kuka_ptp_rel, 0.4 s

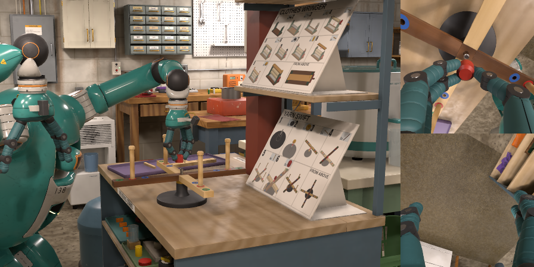R joints 134 129 -74 123 118 -113 -32, 288 -441 239, 0 0 -100, 49 87 -1, 126, tips 0 -75 146, 12 74 147, -12 74 147. L joints 135 61 -90 106 -68 84 -51, 476 98 147, 0 0 -100, -54 -84 0, 16, tips 0 17 145, 12 -17 146, -12 -16 146. Torso joints 370. Base. Camera 836 -1426 470, -18 97 -16, 98 19 0

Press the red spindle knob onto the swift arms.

L: PTP_REL {A1 -1.25, A2 -1.52, A3 -0.39, A4 -1.66, A5 -1.16, A6 -0.86, A7 -0.48}
L: GRIP(0.5)
L: SET_thumb({thumb_x 0.0, thumb_y -9.4, thumb_z -6.2})
L: SET_index({index_x 0.0, index_y 8.0, index_z -4.0})
L: SET_middle({middle_x 0.0, middle_y 7.0, middle_z -4.0})
